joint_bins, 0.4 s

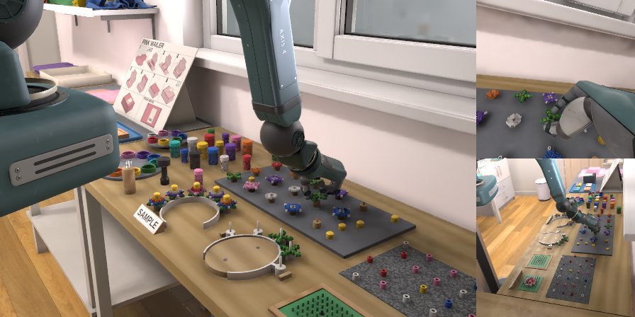R joints 11 68 98 -32 44, 666 -78 788, 35 36 -87, 72 -70 0, 11, tips 15 28 124, 15 65 126, 6 43 72. Torso joints 717. Camera -199 -489 1207, 77 55 -34, 58 -82 -1

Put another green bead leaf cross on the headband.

125 107 169 108 128 25 128 128 128 128 128 128 128 128 128 128
